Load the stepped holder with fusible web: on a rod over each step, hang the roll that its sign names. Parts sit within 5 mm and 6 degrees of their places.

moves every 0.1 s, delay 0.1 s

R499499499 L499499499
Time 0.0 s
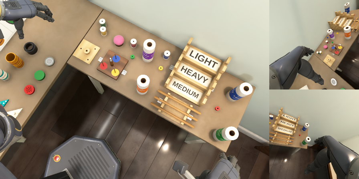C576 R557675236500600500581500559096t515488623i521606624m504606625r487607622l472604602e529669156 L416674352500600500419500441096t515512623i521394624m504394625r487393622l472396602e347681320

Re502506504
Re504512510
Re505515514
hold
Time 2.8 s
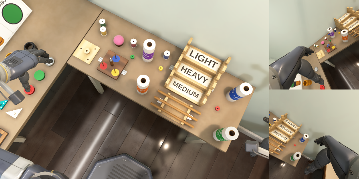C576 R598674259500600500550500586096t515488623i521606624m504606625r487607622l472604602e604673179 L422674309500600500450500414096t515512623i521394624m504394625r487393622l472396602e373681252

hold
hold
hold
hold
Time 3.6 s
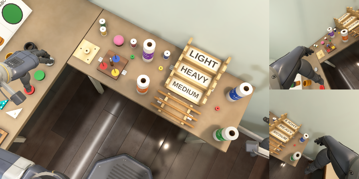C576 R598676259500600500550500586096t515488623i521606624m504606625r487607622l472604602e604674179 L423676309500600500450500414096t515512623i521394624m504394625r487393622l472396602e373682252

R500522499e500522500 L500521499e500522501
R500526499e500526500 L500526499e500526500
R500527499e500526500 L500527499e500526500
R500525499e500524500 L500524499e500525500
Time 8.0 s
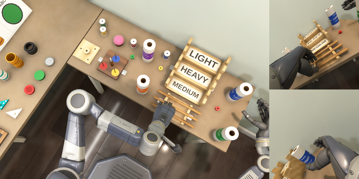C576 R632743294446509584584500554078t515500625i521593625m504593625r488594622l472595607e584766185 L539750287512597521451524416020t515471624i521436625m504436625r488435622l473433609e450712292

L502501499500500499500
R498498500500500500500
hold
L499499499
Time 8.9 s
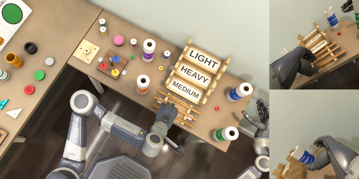C576 R631744294447507585585500553078t515500625i521593625m504593625r488594622l472595607e582767186 L541750287513597522452525416020t515471624i521436625m504436625r488435622l473433609e453713292

hold
R495500507t500504500i500495500m500495500r500495500l501497501 L499507501
R490501514 L500515503
R486502520t500504500i500495500m500495500r500495500 L501518505
R485503523t500504500i500497500m500497500r500497500l500496501 L502518504
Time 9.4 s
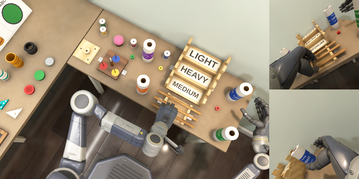C576 R630744297447507585585500553071t515503625i521590625m504589625r488590622l473593608e582767187 L541754287512597522452525416020t515471624i521436625m504436625r488435622l473433609e453715292

R485502524t500504500m500499500 L501518503e500506500
R485501524t500502500m500499500 L501516503
R486500521t500504500i500497500m500498500 L500508502
R488500516t499500500i500499500m500499500e498494508
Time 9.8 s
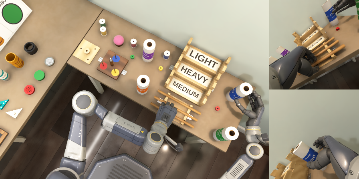C576 R624745307447507585585500553065t515507625i521587625m504587625r488588622l473589609e580767193 L542762289512597522452525416020t515471624i521436625m504436625r488435622l473433609e453718292

R493500508t500499500
R497499502i500501500m500501500
hold
hold
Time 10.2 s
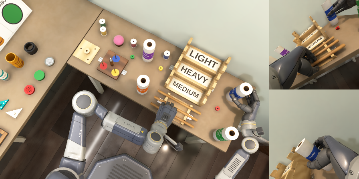C576 R621746312447507585585500553064t515507625i521586625m504586625r488587622l473589609e579765195 L542762289513597522452525416020t515471624i521436625m504436625r488435622l473433609e453718292

Rt500504500i500495500m500495500r500495500l500494500 Lt500495500i500505500m500504500r500505500l500505500
hold
Rt500504500i500495500m500495500r500495500l500494500 Lt500495500i500505500m500505500r500505500l500505500
Rt500504500i500495500m500495500r500495500l500494500 Lt500496500i500505500m500505500r500505500l500505500
Rt500504500i500495500m500495500r500495500l500494500 Lt500496500i500500499m500502500r500505500l500505500
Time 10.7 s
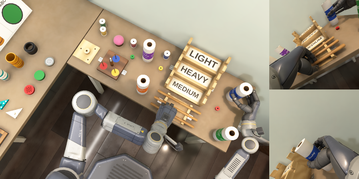C576 R621746312447507585585500553056t515510625i521581625m504582625r488583622l473582609e579765195 L542762289513597522452525416012t515466624i521440626m504439625r488440622l472438609e453718292

Rt500499500i500495500m500495500r500495500l500494500 L499500499t500499500i500502500r500501500l500505500
Ri500495500m500495500r500495500l500494500 Lt500493498i500505499m500502499r500502499
Ri500501500m500495500r500495500l500494500 Lt501486495i499509497m500504498r500504498
Ri500502500m500495500r500495500l500495500 Lt502482493i499511496m500506498
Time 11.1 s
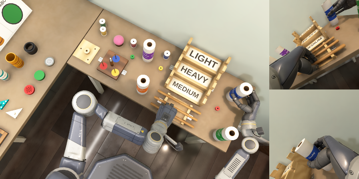C576 R621746312447507585585500553051t515510625i521575626m504576625r488576622l473575609e580765195 L542762289513597522452525416009t515465625i521441626m504440626r487441622l472444609e453718292

Rt500509499i500496499m500499499r500495500l500499500
Rt501517499i500491499m500499499 Lm500506498r501504499l500501500
Rt501523497i500489498m500498499 Li500511496
R499494499t500520498m500496499r500497499 L499497499
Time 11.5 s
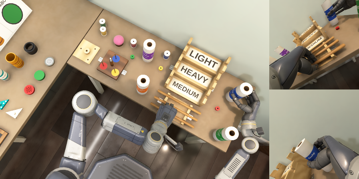C576 R621746312447507585585500553048t516511624i521574625m504574625r488573622l472571609e580765195 L542762289513597522451525416007t515463624i521442625m504441626r487441622l472445609e453718292

R499485498499500498500t500521497i500489498m500493499r500496499l500498500 L498493498
R498476494498500494500t500520497 L498490498
R497473490496500489500 L498489498
R496474488494501485500 L498489498
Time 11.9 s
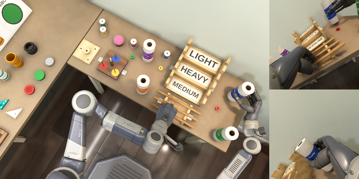C576 R621741311448510585585497553045t516513624i521573625m504573625r487573622l472570609e581764194 L542760289513597522452525416007t516463624i522442625m503441626r487442622l472446609e452717292

R494476487494502483500 L499488499
R491478487494502483500 L500485500
R489479488494502483500e511491491 L500481502
R488480489494502483500 L501477504
